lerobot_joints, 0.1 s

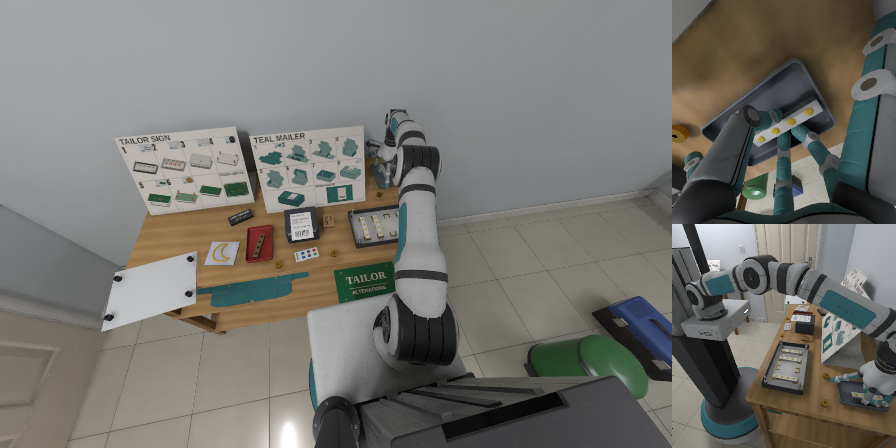R joints 17 67 43 0 69 71, 762 -218 821, 0 -1 -100, 3 -100 1, 19, tips 0 -17 148, 113 -36 129, 10 14 148, -10 15 148, -113 -37 129. Torso joints 612. Base. Head -11 55. Camera 14 171 1548, 56 -11 -82, -20 -98 0
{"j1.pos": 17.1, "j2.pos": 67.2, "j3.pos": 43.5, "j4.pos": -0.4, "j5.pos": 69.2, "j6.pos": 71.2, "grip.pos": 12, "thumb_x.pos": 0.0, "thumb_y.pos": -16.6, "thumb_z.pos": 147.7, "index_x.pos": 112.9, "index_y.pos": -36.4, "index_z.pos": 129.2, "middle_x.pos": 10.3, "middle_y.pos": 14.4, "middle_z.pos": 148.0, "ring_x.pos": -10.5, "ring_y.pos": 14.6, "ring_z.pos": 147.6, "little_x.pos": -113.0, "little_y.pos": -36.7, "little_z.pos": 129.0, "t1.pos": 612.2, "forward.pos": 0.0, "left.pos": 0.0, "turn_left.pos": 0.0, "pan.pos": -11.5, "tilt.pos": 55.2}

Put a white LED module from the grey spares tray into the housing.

{"j1.pos": 17.1, "j2.pos": 67.2, "j3.pos": 43.5, "j4.pos": -0.4, "j5.pos": 69.2, "j6.pos": 71.2, "grip.pos": 2, "thumb_x.pos": 0.0, "thumb_y.pos": -8.6, "thumb_z.pos": 142.7, "index_x.pos": 108.9, "index_y.pos": -35.4, "index_z.pos": 133.2, "middle_x.pos": 6.3, "middle_y.pos": 8.4, "middle_z.pos": 143.1, "ring_x.pos": -6.5, "ring_y.pos": 8.6, "ring_z.pos": 143.6, "little_x.pos": -109.0, "little_y.pos": -35.7, "little_z.pos": 133.0, "t1.pos": 612.2, "forward.pos": 0.0, "left.pos": 0.0, "turn_left.pos": 0.0, "pan.pos": -11.5, "tilt.pos": 55.2}
